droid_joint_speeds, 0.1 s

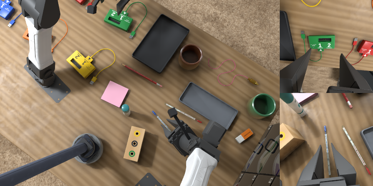R joints 11 -10 148 34 56 103, 249 -129 36, 0 57 -82, 100 0 1, 25. L joints 0 24 78 78 90 6, 396 295 111, 1 0 -100, -10 99 0, 75. Camera 107 -165 1002, 16 18 -97, 71 -70 -1

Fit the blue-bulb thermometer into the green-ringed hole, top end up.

[0.01, 0.23, 0.11, -0.31, 0.01, 0.02, 0.67, 0.00, 0.00, 0.00, 0.00, 0.00, 0.00, 0.00]
